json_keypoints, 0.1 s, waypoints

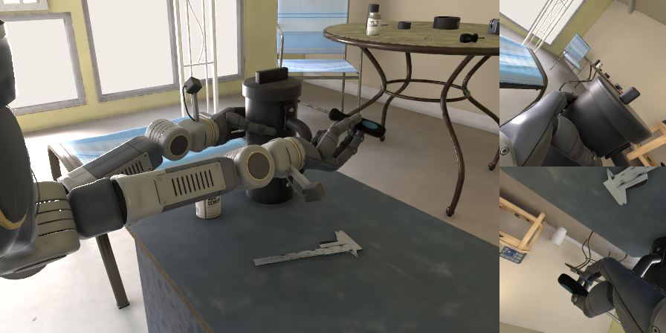R 703 -63 227, 80 -15 57, 59 8 -80, 15, tips 21 31 124, 23 63 126, 5 59 125, -10 43 56, -22 42 51. L 697 159 178, 81 -57 -14, -57 -82 1, 96, tips 15 15 122, 21 -109 122, 4 -109 124, -12 -107 122, -28 -102 104. Camera 95 -446 467, 61 67 -42, 74 -68 0
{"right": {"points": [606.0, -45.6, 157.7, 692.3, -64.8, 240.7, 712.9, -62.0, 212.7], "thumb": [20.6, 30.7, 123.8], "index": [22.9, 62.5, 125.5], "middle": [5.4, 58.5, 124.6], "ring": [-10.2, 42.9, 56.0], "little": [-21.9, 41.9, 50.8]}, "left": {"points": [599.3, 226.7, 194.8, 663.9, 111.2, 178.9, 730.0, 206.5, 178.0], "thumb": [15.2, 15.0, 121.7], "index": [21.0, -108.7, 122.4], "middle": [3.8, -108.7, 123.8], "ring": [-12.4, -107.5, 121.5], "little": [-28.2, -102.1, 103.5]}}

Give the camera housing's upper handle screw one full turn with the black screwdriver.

{"right": {"points": [600.1, -43.1, 162.2, 693.8, -64.5, 234.9, 705.3, -63.1, 217.5], "thumb": [20.5, 69.7, 104.8], "index": [19.8, 39.6, 116.5], "middle": [5.1, 44.5, 117.6], "ring": [-9.6, 41.7, 56.5], "little": [-21.4, 41.4, 51.1]}, "left": {"points": [599.4, 226.4, 195.7, 664.7, 112.3, 179.1, 728.8, 204.0, 178.3], "thumb": [16.2, -0.7, 125.2], "index": [20.0, -100.8, 124.9], "middle": [3.8, -104.6, 124.9], "ring": [-12.4, -104.4, 122.1], "little": [-28.3, -103.3, 103.0]}}
